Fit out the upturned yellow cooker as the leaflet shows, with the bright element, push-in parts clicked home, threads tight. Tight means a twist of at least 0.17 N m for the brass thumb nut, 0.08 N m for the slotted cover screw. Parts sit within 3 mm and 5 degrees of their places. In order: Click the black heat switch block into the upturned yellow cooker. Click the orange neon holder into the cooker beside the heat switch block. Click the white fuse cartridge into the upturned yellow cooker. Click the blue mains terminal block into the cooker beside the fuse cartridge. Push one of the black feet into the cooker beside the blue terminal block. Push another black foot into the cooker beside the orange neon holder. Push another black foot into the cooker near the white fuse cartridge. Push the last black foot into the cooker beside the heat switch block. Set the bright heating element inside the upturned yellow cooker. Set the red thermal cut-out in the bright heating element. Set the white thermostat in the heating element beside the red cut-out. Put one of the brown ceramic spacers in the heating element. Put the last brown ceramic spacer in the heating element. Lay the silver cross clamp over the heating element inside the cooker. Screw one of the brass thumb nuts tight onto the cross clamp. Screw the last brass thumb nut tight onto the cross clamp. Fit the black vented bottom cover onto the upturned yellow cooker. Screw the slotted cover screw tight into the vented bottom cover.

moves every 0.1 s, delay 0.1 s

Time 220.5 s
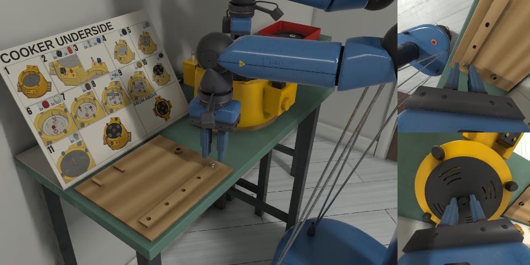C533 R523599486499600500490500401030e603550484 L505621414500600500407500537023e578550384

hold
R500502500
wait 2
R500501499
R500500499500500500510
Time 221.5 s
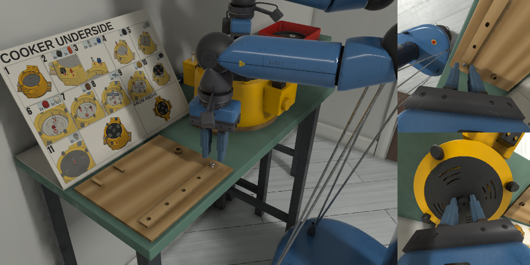C533 R523600486499600500490500401039e603550484 L505621414500600500407500537023e578551384

hold
R500498500 L500501500
R501489500 L499507501
R503480502500501500500 L498513501
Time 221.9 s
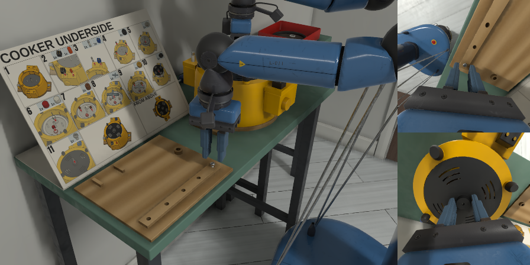C533 R523599486499600500490500401038e603550484 L504622414500600500407500537023e577551384

R512475509500505500500 L498513500
R523475517500510499500 L499510500500500501477
R532484523500513499500 L500505500
R537495527500515500500
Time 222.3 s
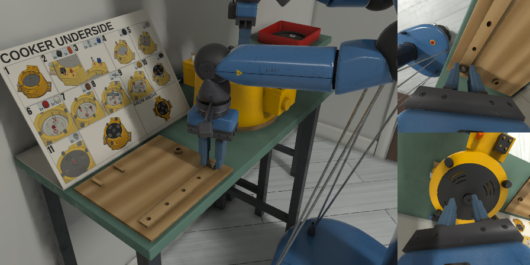C533 R530588491499600500479500402038e609551484 L504627414500600500407500537021e576551384

R539499529500516500500 L501500500
R539499529500516500500
R539499529500516499500
R539500529501516499500
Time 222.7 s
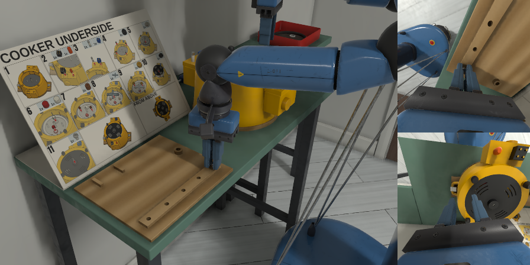C533 R548588503499600500456499410038e623551482 L504627414499600500407499537009e576551384

R539500529501516500500
R538499528500516500500
R537499528500515499500
R534500526501514499500
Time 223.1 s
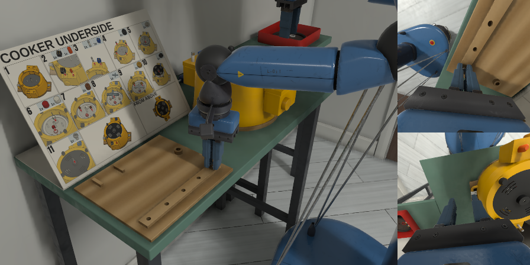C533 R565587516499600500436499423038e631549474 L504627414499600500407499537009e576551384

R527500521501511499500
R519500515501508499500
R510500508500504500500
R503500502500501500500
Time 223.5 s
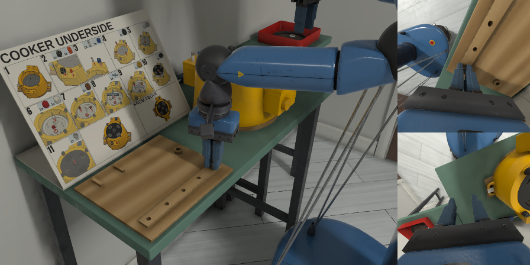C533 R575587524500600500425500434038e631549470 L504627414499600500407500537009e576551384

hold
hold
L500493500
L500486501
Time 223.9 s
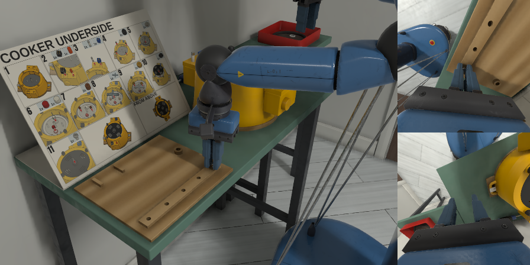C533 R576587524500600500425500434038e631549470 L504627414499600500407500537009e577551384

L502478508500495500500
L504472516500489499500
L507471526500482499500
L509472536501477500500
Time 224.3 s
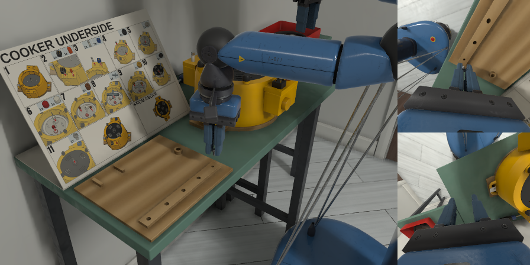C533 R576587524500600500425500434038e631549470 L505617419500600500403500526009e576551383

L510473540501474500500
L510473540500473499500
L510473540500473499500
L510473541501473500500
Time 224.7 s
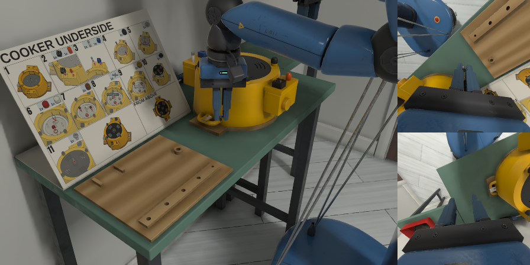C533 R576587524500600500425500434038e631549470 L510604436499600500401499486009e570551386

L510473541501473500500
L510474540500473499500
L510476541500474499500
L511480543500474500500
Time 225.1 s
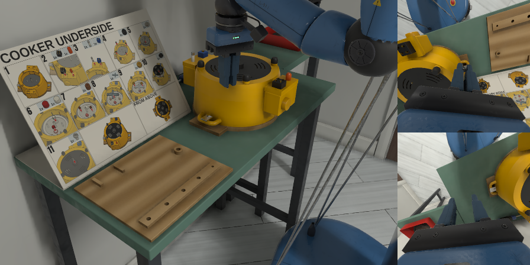C533 R576587524500600500425500434038e631549470 L514593454499600500415499448009e563551395

L512488544501474500500
L512495545501474499500
L511497545500474499500
L510498543500476500500
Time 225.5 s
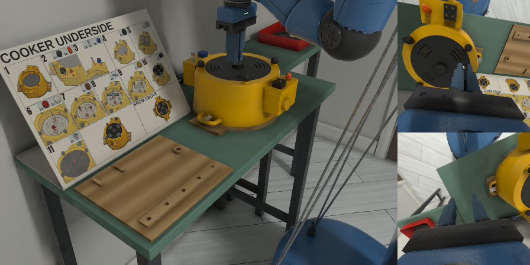C533 R576587524500600500425500434038e631549470 L520588477500600499446499416009e557548408

L508504532501482500500
L505510518501489500500
L502511507501495500500
L500509501
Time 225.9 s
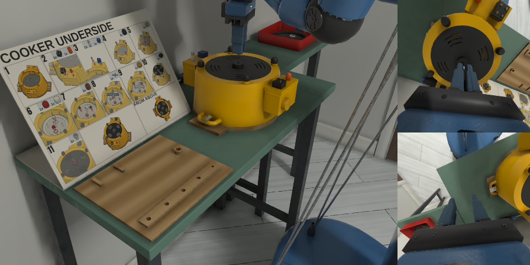C533 R576587524500600500425500434038e631549470 L523591486500600500462500407009e556546415

hold
L500501500
hold
hold
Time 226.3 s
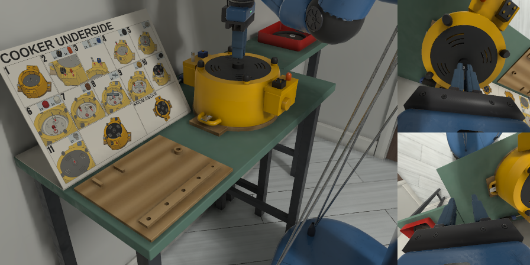C533 R575587524500600500425500434038e631549470 L523593486500600500463500407009e556546414

L500502499499500499500
L501505498499500498500
L501507499
L500507500
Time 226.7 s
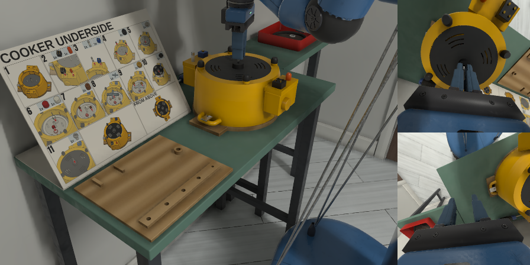C533 R576587524500600500425500434038e631549470 L523594486502600499463500407009e556546415

L500506500
L500504500
hold
hold
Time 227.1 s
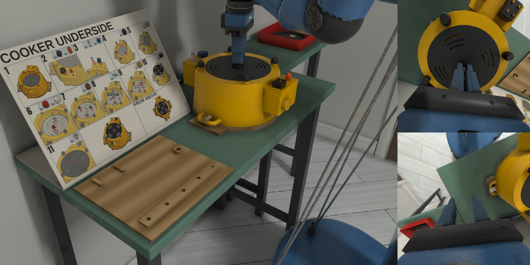C533 R575587524500600500425500434038e631549470 L523596486501600499463500407009e556546414

L500501499500522500500
L500501499500544500500
L500501499499552500500
L499501499499553500500
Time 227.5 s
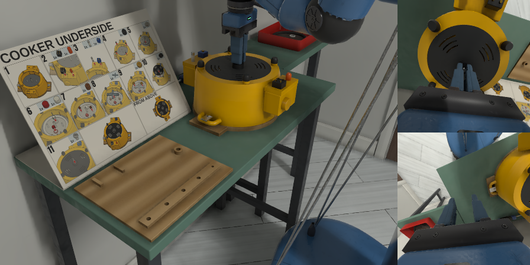C533 R576587524500600500425500434038e631549470 L523596486501600499428500431009e556546415

L499501500500553500500
L499501500500553500500
L499501500500553500500
L499501500500553500500
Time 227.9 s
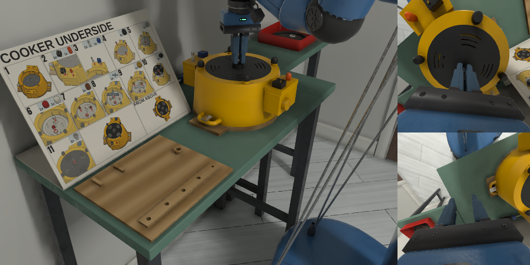C533 R576587524500600500425500434038e631549470 L523597486500600498400500505009e556546415

L499501500500553500500
L499501500500553501500
L499501501500553501500
L499501501500552500500
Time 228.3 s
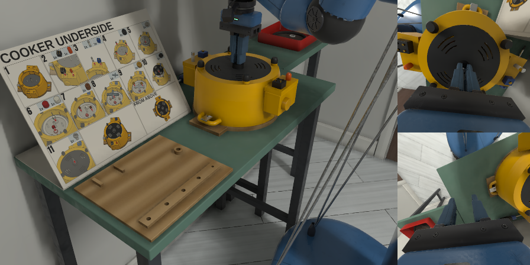C533 R576587524500600500425500434038e631549470 L523597486498600499434500575009e556546414

L499501501500552500500
L499501501500553500500
L500501501500553500500
L500501501500553501500
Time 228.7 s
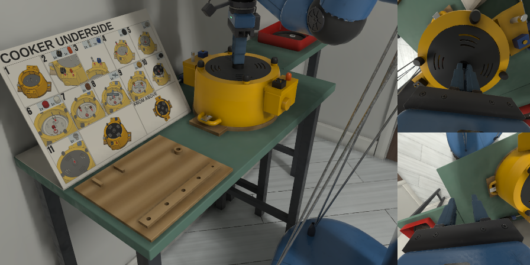C533 R576587524500600500425500434038e631549470 L523597486498600500508500600009e556546414

L500501501500553500500
L500501501500549500510
L500501501501531500500
hold
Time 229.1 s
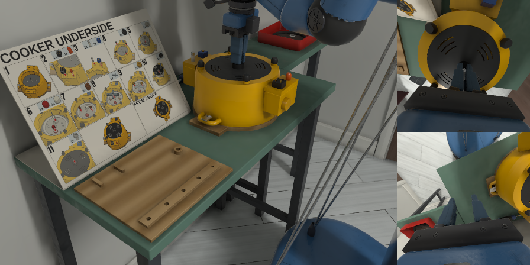C533 R576587524500600500425500434038e631549470 L523597486499600501573500568009e557547413

hold
L500501501500500500500
hold
L500499500500496500500
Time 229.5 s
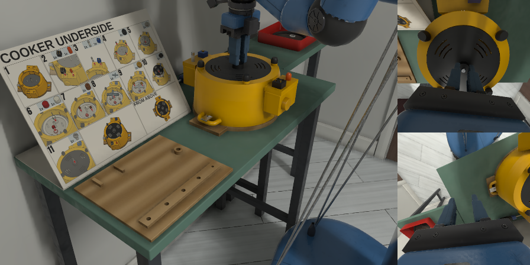C533 R575587524500600500425500434038e631549470 L523597487499600502576500565019e557547413

L500498499500475500500
L500498499500453500500
L500498500500444500500
L500499500500443499500
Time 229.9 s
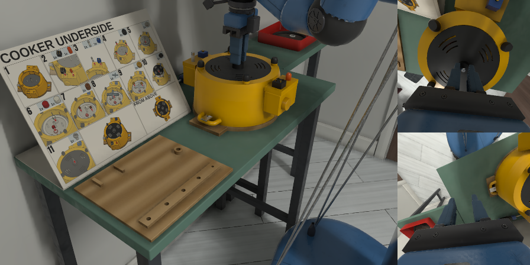C533 R576587524500600500425500434038e631549470 L523596486498600501537500593019e557546414

L500499500500443499500
L500499499500442499500
L500499499500442499500
L501499500500443500500
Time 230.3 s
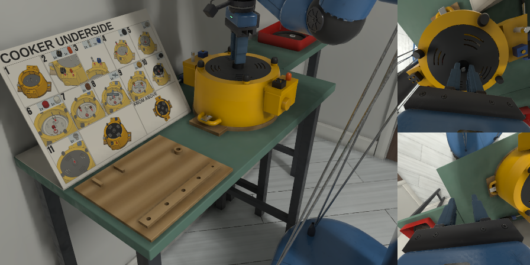C533 R575587524500600500425500434038e631549470 L523596486500600500442500582019e556546414

L501499500500443500500
L500500500500442500500
L500500500500442500500
L500500500500442500500
